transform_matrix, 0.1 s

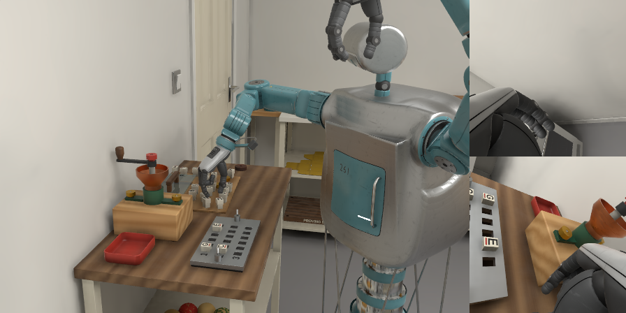R 415 -314 937, -7 0 -100, 100 5 -7, 17, tips 15 25 124, 15 69 125, 7 43 74. L 451 300 1406, 0 0 -100, -100 0 0, 45, tips 15 -17 124, 21 -77 125, 4 -77 125. Base. Camera 985 899 1471, -45 -84 -30, -89 47 1
right matrix: -0.054 0.996 -0.068 0.415 0.999 0.054 0.001 -0.314 0.005 -0.068 -0.998 0.937; gripper: 0.017; thumb: 0.015 0.025 0.124; index: 0.015 0.069 0.125; middle: 0.007 0.043 0.074
left matrix: 0.001 -1.000 0.000 0.451 -1.000 -0.001 -0.001 0.300 0.001 0.000 -1.000 1.406; gripper: 0.045; thumb: 0.015 -0.017 0.124; index: 0.021 -0.077 0.125; middle: 0.004 -0.077 0.125
base: 0.000 0.000 0.000

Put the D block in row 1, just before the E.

right matrix: 0.094 0.992 -0.085 0.399 0.996 -0.094 0.005 -0.337 -0.003 -0.085 -0.996 0.938; gripper: 0.016; thumb: 0.015 0.024 0.124; middle: 0.007 0.043 0.073
left index: 0.021 -0.076 0.125
